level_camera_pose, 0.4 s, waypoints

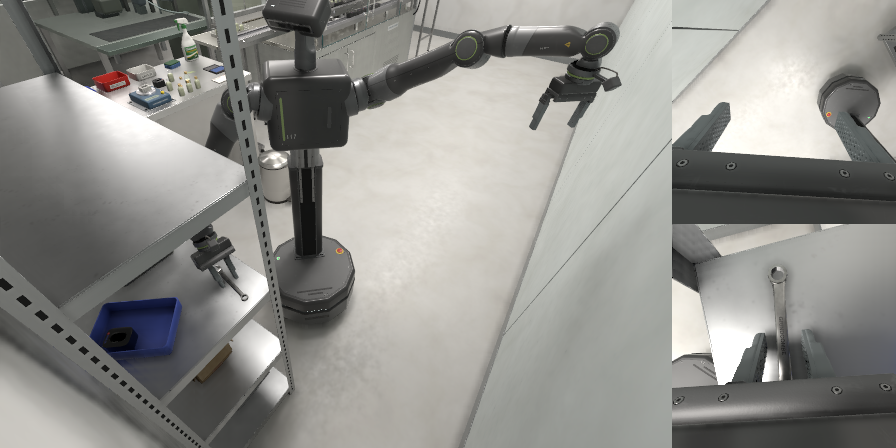R -302 841 583, 36 87 -35, -69 0 -72, 36. L 616 432 836, 0 100 0, -98 0 -18, 110. Camera 1810, 2 71 70, 100 -3 0
R424710396536587465431500428036 L654608459500600500402500482110

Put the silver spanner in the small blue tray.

R424713396
